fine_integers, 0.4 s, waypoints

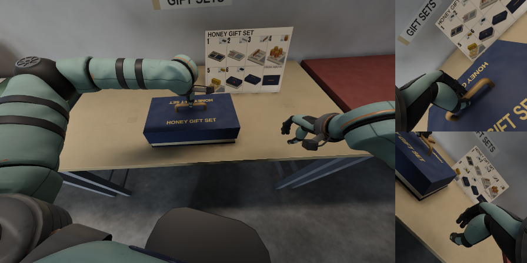R 452 -200 141, 0 1 -100, 96 26 0, 22, tips 13 22 104, 18 57 105, 3 56 105. L 541 147 145, -3 -2 -100, -96 -28 3, 6, tips 13 -28 104, 18 -46 106, 3 -47 105. Base. Camera 165 18 509, 55 16 -82, 22 -97 -4
45163,-19977,14102,-19042,-24945,-85,2182,1268,2234,10409,1758,5706,10478,350,5646,10484,54065,14659,14519,24909,-18596,-124,613,1293,-2788,10431,1776,-4605,10598,254,-4717,10477,0,0,0

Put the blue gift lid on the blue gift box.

45156,-19981,14109,-19041,-24943,-79,2175,1263,2245,10409,1780,5700,10458,347,5639,10487,53710,14538,13293,25061,-18727,253,0,1742,-5579,9133,1597,-2698,9670,380,-4118,10177,14,21,1
